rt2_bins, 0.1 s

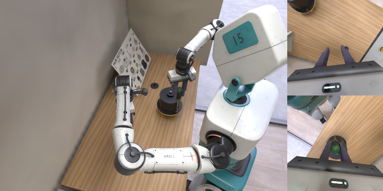R 335 -58 231, 0 0 -100, 67 74 0, 32. L 459 220 226, 0 0 -100, -77 64 0, 50. Base. Camera 54 625 1052, 40 -52 -75, -82 -57 -4

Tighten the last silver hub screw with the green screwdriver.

0 128 128 128 128 129 85 255 128 128 128 128 128 128 156 128 128 128
